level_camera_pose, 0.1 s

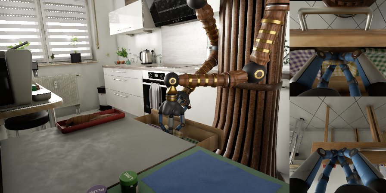R 141 394 1195, -61 64 -46, 6 -54 -84, 4, tips 0 -12 178, 13 0 178, 0 11 178, -13 0 178. L 118 428 995, -4 100 -3, 99 4 -15, 8, tips 0 15 175, 12 2 174, -2 -12 174, -12 0 174. Base. Camera 1100, -1 22 98, 100 5 0
R535599549439564454506446416004t500500500i500500500m500500500r500500500 L529607499496600497599504485008t500500500i500500500m500500500r500500500 B500500500

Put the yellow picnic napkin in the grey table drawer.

R535599549439564454506446416000t500501499i497500499m500497498r503500499 L529607499496600497599504485000t500496498i491498495m501509495r508500496
